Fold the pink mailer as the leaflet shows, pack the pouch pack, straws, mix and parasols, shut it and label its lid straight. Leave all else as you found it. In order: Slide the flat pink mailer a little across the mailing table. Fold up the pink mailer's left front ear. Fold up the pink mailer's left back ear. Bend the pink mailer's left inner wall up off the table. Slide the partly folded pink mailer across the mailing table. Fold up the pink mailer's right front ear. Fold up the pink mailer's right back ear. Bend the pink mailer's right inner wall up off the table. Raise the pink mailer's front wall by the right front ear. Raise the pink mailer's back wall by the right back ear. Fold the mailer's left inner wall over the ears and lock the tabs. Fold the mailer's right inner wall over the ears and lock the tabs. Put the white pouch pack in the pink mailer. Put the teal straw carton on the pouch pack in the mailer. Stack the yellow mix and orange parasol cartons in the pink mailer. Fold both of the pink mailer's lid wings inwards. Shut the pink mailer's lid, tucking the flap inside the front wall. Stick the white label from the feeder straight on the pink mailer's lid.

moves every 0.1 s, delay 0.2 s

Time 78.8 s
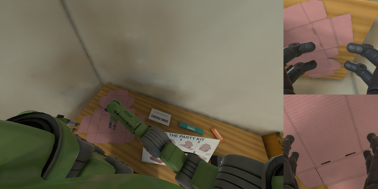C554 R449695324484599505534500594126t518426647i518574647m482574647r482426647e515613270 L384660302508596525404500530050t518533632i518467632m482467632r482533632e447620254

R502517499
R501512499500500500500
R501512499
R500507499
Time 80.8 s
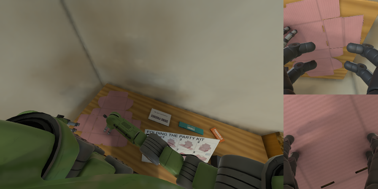C554 R437705316467592520552501586126t518426647i518574647m482577646r482428647e518623260 L384660302508596525404500530050t518533632i518467632m482467632r482533632e446620255

R511510481507506508500m500487504r500502501
R512510482507505509500r500501500
R512511485507504509500m500489504r500501500
R511511487507503509500r500499500
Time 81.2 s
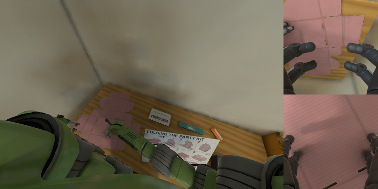C554 R439704311457584531559500581126t518426647i518574647m482573647r482429648e530628250 L384660302508596525404500530050t518533632i518467632m482467632r482533632e446620255

R509511490504502505500
Rm500491503r500498499
Rm500493503r500498499
Rr500497499
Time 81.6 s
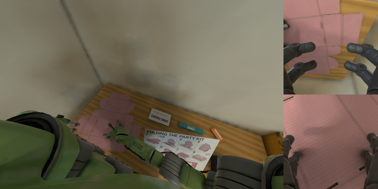C554 R440704308449576540561499579126t518426647i518574647m482571648r482429648e535631246 L384660302508596525404500530050t518533632i518467632m482467632r482533632e446620255

Rm500494502r500496499
R506511498
R507512500499501500500m500495501r500495498
R508512502498502500500m500497501
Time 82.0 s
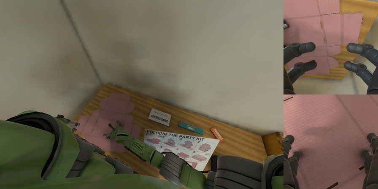C554 R441704308449576541561499579126t518426647i518574647m482570648r482428648e536631246 L384660302508596525404500530050t518533632i518467632m482467632r482533632e446620255

R508511503r500497498
R508512505497501500500m500501500
R508512505497501500500m500504499
R507512504497501501500m500506498r500501500
